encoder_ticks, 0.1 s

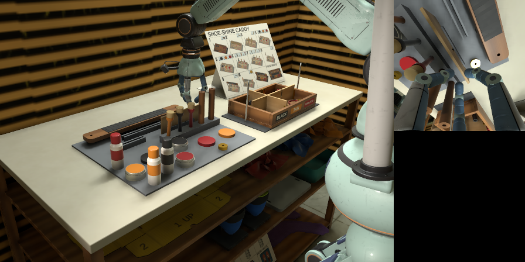R joints -10 40 82 -2 51 69, 557 99 98, 0 0 -100, 52 -85 0, 24, tips 0 -20 147, 17 10 147, -17 10 146. Torso joints 271. Base. Camera -285 911 527, 64 -64 -43, -70 -71 2
1936,2499,2981,2026,2624,2837,24,0,-20,147,17,10,147,-17,10,146,271,0,0,2048

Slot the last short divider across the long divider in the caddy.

1936,2502,2982,2028,2617,2837,24,0,-20,147,17,10,147,-17,10,146,271,0,0,2048
